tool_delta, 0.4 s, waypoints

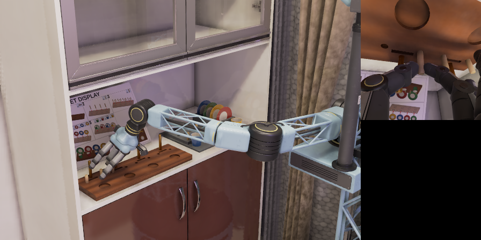R -280 899 1779, -47 86 20, -51 -8 -86, 5, tips 0 -15 175, 30 97 176, 0 13 178, -30 95 176. Camera 970, 0 37 93, 100 1 0

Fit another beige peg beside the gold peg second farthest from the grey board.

R506499509500500500495t500520490i500500500m500468483
